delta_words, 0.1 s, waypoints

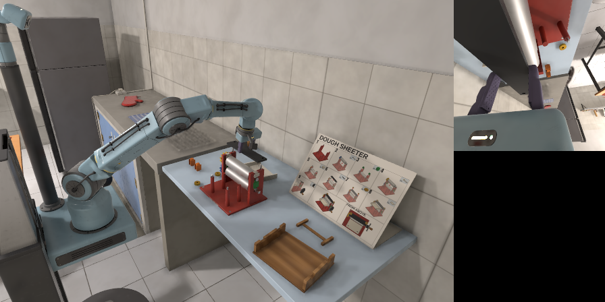R 64 526 1098, -14 97 19, -84 -2 -54, 47. Base. Camera 752, 0 44 90, 100 -1 0

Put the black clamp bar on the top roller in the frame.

R left 5 down 20 away 8 ccw 1 close 9 B500500500
